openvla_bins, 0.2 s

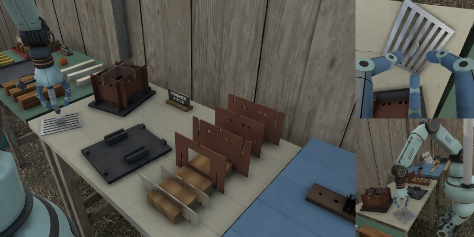R -419 -44 967, 3 84 54, -36 -49 79, 41, tips 0 -28 147, 25 14 147, -25 14 147. Base. Camera 543, -3 -84 -54

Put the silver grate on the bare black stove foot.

123 126 130 128 128 128 74 128 128 128 128 128 128 128 128 128 128 128 128
